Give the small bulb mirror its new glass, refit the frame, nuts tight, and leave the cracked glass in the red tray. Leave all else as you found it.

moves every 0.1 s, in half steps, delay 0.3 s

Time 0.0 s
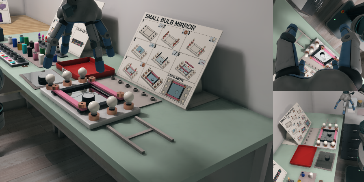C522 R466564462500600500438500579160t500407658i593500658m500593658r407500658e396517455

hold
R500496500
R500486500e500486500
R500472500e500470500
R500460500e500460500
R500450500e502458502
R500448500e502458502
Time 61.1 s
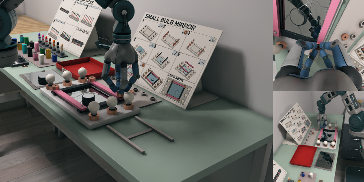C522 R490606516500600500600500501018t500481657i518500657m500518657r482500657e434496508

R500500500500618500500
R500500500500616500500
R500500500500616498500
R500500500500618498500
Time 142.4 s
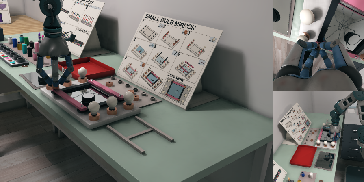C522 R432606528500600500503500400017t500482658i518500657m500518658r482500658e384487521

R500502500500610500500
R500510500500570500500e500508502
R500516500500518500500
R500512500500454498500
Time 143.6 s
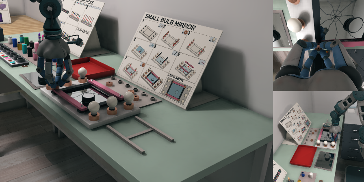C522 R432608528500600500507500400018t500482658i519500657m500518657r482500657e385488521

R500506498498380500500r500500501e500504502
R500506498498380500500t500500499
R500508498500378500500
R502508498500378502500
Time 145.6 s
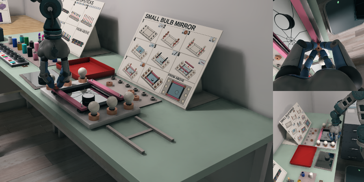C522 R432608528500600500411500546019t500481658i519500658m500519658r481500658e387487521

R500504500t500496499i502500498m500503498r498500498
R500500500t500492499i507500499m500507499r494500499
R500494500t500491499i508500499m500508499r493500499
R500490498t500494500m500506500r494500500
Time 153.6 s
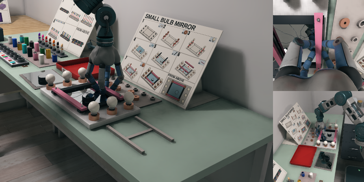C522 R475614535500600500600500490032t500475658i526500658m500526658r474500658e418505526

R500480500t500515493i477500488m500477488r522500489
R501454496500498500500
R506426485500486500500t500513494
R512414468500468500500i480500490
R525436434500446500500
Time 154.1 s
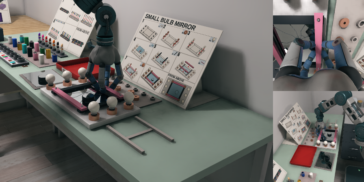C522 R475611535500600500600500490028t500477656i524500657m500523657r476500657e417503525

R536468402498428500500
R544490387498420500500
R544498385500418500500
R542500385500416500500
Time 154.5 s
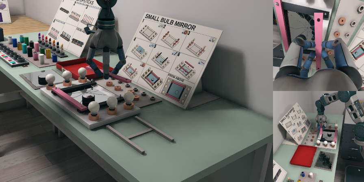C522 R479597525501600500598499520028t500477656i523500657m500523657r476500657e416498519

R542500385500416500500e541520446
R542502387498418500500e545520445
R539512391498420500500e548520443
R536542410500430500500e549528446
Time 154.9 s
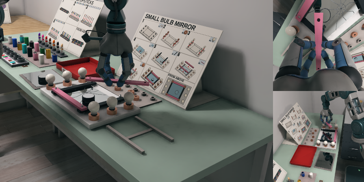C522 R489596501500600500568499573028t500477656i523500657m500523657r476500657e425500507

R525570436500444498500e543538460
R512586468498468498500
R503586490
R500568502
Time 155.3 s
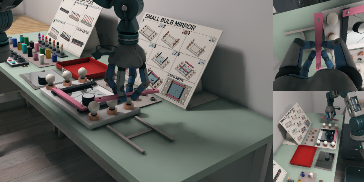C522 R497602479499600501520499598028t500477656i523500657m500523657r476500656e436507496

R499546504500500498500
R498524502
hold
hold
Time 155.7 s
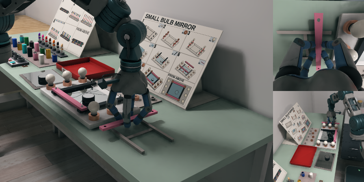C522 R498618477500600500511500599028t500477656i523500657m500523657r476500656e441513494

hold
Rt500506497i489500495m500489495r510500495
R500502500t500500501i501500500m500501500r501500500
Rt500498500i502500500m500502500r498500500
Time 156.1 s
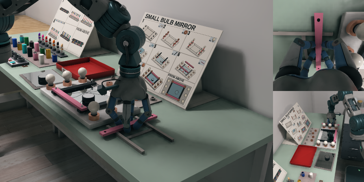C522 R498620477500600500511500599028t500476656i524500657m500524657r476500657e441513494

R500496500t500496500i504500500m500504500r496500500
R500476502t500493500i507500500m500507500r493500500
R500452502t500492500i508500500m500508500r492500500
R498420500
R492402503500506500500t500498500i502500500m500503500r497500500
R465412523500530500500
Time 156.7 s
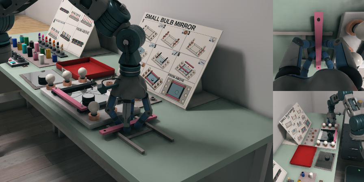C522 R498617477500600500511500599040t500470657i529500657m500529657r471500657e440511494

R434438546500558502500t500500501
R412468561500572502500
R404488566500574502500
R400498567500574502500
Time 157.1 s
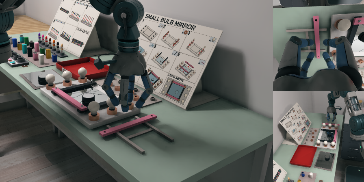C522 R493599480501600500525500597048t500467657i533500657m500534657r466500657e428500500

R400500567500574502500
R400500567500574502500
R402502567500574502500
R408510562502574502500
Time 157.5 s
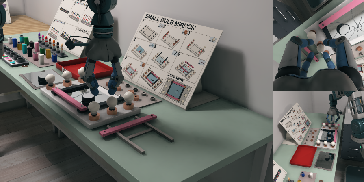C522 R472596494501600499572500569048t500466658i533500657m500534657r466500657e410492509

R421518554502572502500
R445530538500564502500e466500517
R469536523500550502500e493508507
R485524510500528502500e504506501
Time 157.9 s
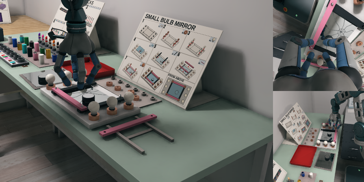C522 R452597507501600500598499521048t500466658i533500657m500534657r466500657e394488515

R496508503e500500502
hold
hold
R502526500500500500500
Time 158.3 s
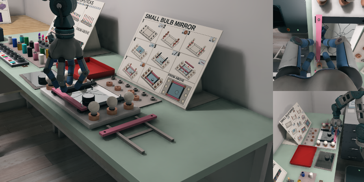C522 R446603511500600500600500490048t500466658i533500657m500534657r466500657e393489516

R502550500
R500554500
R500542500
R500524498502500498500
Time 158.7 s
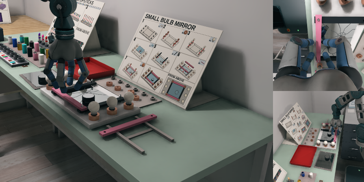C522 R446607511500600500600500490048t500466658i533500657m500534657r466500657e396491516

hold
hold
hold
Rt500506500i496500501m500496501r504500501
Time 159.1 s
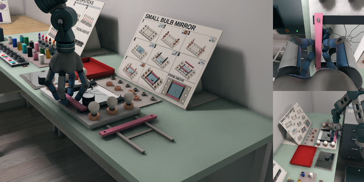C522 R446614511500600500600500490048t500466658i533500657m500533657r466500657e400493515

hold
Rt500506499i496500500m500496500r504500500
Rt500506500i495500500m500495500r505500500
R500502500t500505500i495500500m500494500r506500500
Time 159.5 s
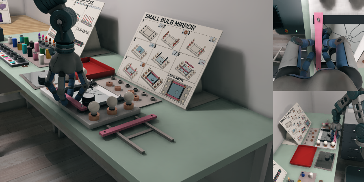C522 R446614511500600500600500490041t500471658i531500658m500531658r469500658e400493515

Rt500505500i495500500
Rt500500499i500500499m500498500r505500500
Rt500502499i498500499m500498499r502500499
Rt500508497i489500496m500489496r510500496
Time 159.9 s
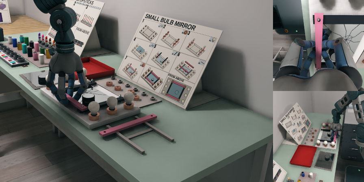C522 R446614511501600500600499490032t500475658i527500658m500527658r475500658e400493515

Rt500514495i481500492m500481492r517500492
R500498500t500516492i476500488m500476488r523500488
R500478500i477500489
R502454500500498500500t500515493r521500489
R513428490500490500500
R527416478500478500500i478500489
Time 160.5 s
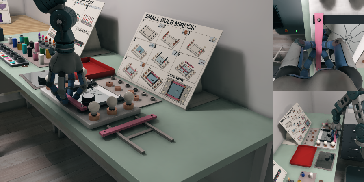C522 R446613511500600500600500490027t500478657i524500657m500524657r477500657e399492515

R556436454500462502500
R581468434500448502500
R596490422500442502500
R596498420500440500500e583528460
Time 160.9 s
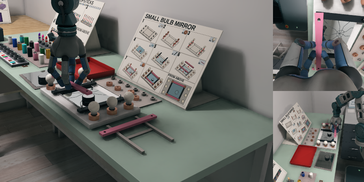C522 R452597506501600500600499507027t500478657i524500657m500524657r477500657e395489514

R594500420500442498500e579536458
R594500422500442498500e582534454
R594500422500442498500e578532452
R594500420500440498500
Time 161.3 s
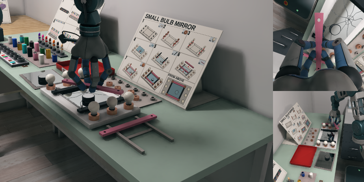C522 R472596490499600501588500548027t500478657i524500657m500524657r477500657e413494506

R592500422500440498500
R594502422500442498500
R596504422500442498500
R590510424500442498500
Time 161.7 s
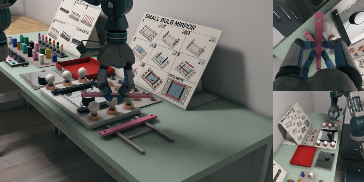C522 R493596474499600501558500581027t500478657i524500657m500524657r477500657e431502495

R574540439499450496500
R554572456499462496500
R529586478500478498500
R509586493
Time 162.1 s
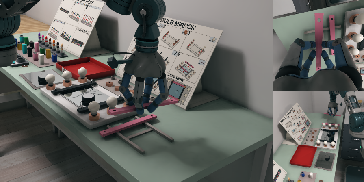C522 R512600458499600501521500598027t500478657i524500657m500524657r477500657e448513482

R500568502
R499546504e503524504
R498524502
hold
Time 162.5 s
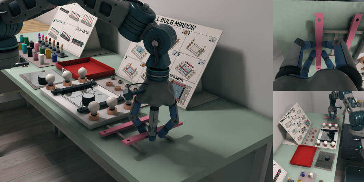C522 R516617455499600501511500599027t500478657i524500657m500524657r477500657e455522478

hold
R500502500t500510495i483500492m501483492r515500492
Rt500504499i494500498m500494498r505500498
Rt500499500i501500500m500501500r499500500
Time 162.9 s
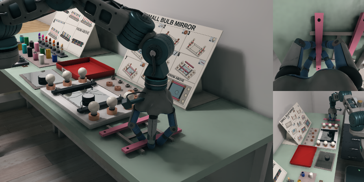C522 R515620456500600500511500599027t500478657i524500657m500524657r477500657e455524478

R500496500t500497500i503500500m500503500r497500500
R500478500t500495500i505500500m500505500r495500500
R500454500t500482500i517500500m500517500r482500500
R500422500t500467499i532500499m500532499r468500500
R495404507500498500500t500464500i536500500m500536500r464500500
R476412532500486500500t500464500i537500500m500537500r463500500
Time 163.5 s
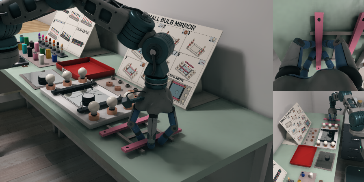C522 R516617455500600500511500599037t500473657i529500657m500529657r473500657e453522479

R454436559500472500500t500466500i537500500m500537500r463500500
R437466582500466502500t500472500i529500500m500529500r469500500
R430488591500464502500m500519499
R428498591500464502500m500508499e437466566
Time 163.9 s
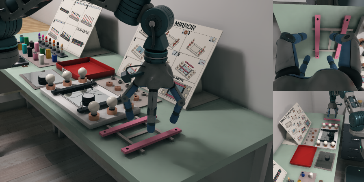C522 R512599460501600500504500600121t500429658i569500658m500569658r432500658e445510485

R428500591500464502500
R429500593500464502500
R430500591500466502500
R433502584500466500500
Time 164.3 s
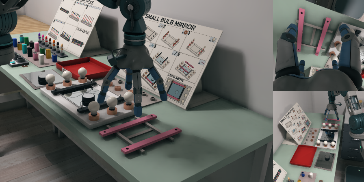C522 R497596478500600500477500597160t500406658i593500658m500593658r407500658e431501498

R440504577500464500500
R454512559500464502500
R469516541498468502500
R485512520500480502500
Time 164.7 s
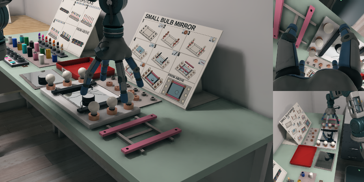C522 R482596497501600500453500588160t500406658i593500658m500593658r406500658e418495508

hold
hold
R500500498500500500500
hold
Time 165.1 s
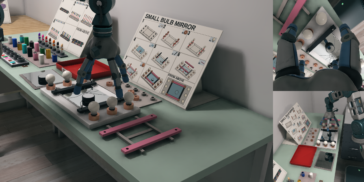C522 R476599505500600500436500577160t500406658i593500658m500593658r406500658e416495511

hold
Rt500491495i508500496m500508496r491500495
Rt500476486i513500493m500519490r487500493
Rt500471481m500520489
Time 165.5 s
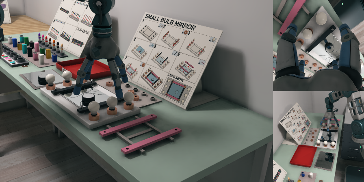C522 R476599504500600500436500577160t500406658i593500658m500593658r406500658e415494511

Rt500478483m500519488
Rt500489490m500514489
Rm500510491
Rm500507494
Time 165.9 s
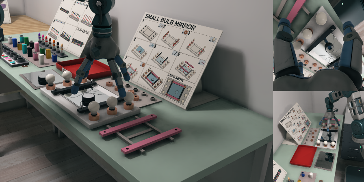C522 R476599504500600500436500577160t500381642i604500652m500611649r395500652e416494511

Rm500506494
Rm500505495
hold
hold
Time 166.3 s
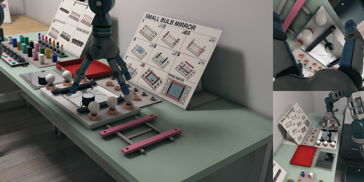C522 R476599504500600500436500577160t500374636i606500651m500623639r394500651e416494511

R500522502
R500546502
R500560500
R500560500
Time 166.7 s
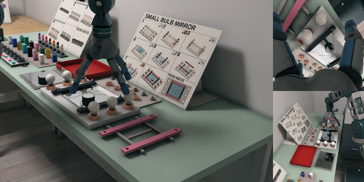C522 R476599504500600500436500577160t500374636i606500651m500627635r394500651e416495511

R500552500
R500540500
R500522500e504516501
Re496508503
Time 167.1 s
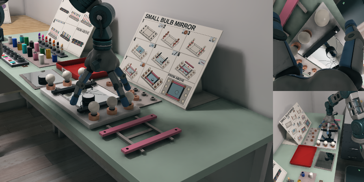C522 R476612505499600500436499577160t500374636i606500651m500627635r394500651e423500510

R498500500
hold
Ri493500504r508500504
Ri488500506r511500505
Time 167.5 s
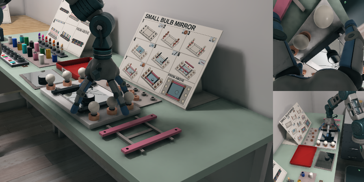C522 R476616505500600500436500577160t500374636i606500651m500627635r394500651e423502510

hold
Ri492500503r509500503
Ri492500503r510500504
Rr512500504
